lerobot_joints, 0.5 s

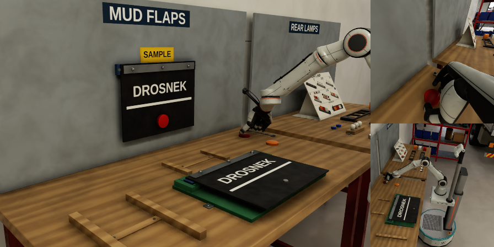R joints -1 39 91 -82 35 138, 843 -74 29, 53 14 -84, 26 -97 0, 38, tips 21 26 166, 21 108 168, 9 62 106, -14 58 94, -30 55 84. Torso joints 508. Base. Camera -100 1319 460, 68 -70 -23, -71 -70 1
{"j1.pos": -1.3, "j2.pos": 39.0, "j3.pos": 90.6, "j4.pos": -81.5, "j5.pos": 35.3, "j6.pos": 137.9, "grip.pos": 28, "thumb_x.pos": 21.4, "thumb_y.pos": 25.7, "thumb_z.pos": 166.0, "index_x.pos": 20.9, "index_y.pos": 107.7, "index_z.pos": 168.0, "middle_x.pos": 9.0, "middle_y.pos": 62.0, "middle_z.pos": 105.5, "ring_x.pos": -14.0, "ring_y.pos": 57.6, "ring_z.pos": 93.6, "little_x.pos": -30.1, "little_y.pos": 55.4, "little_z.pos": 84.4, "t1.pos": 507.8, "forward.pos": 0.0, "left.pos": 0.0, "turn_left.pos": 0.0}

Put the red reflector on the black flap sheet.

{"j1.pos": -1.3, "j2.pos": 40.2, "j3.pos": 90.4, "j4.pos": -83.3, "j5.pos": 34.9, "j6.pos": 140.1, "grip.pos": 28, "thumb_x.pos": 21.5, "thumb_y.pos": 25.6, "thumb_z.pos": 166.3, "index_x.pos": 21.4, "index_y.pos": 106.9, "index_z.pos": 167.7, "middle_x.pos": 8.8, "middle_y.pos": 61.7, "middle_z.pos": 105.3, "ring_x.pos": -14.0, "ring_y.pos": 57.6, "ring_z.pos": 93.6, "little_x.pos": -30.3, "little_y.pos": 55.5, "little_z.pos": 83.7, "t1.pos": 507.8, "forward.pos": 0.1, "left.pos": 0.1, "turn_left.pos": 0.0}
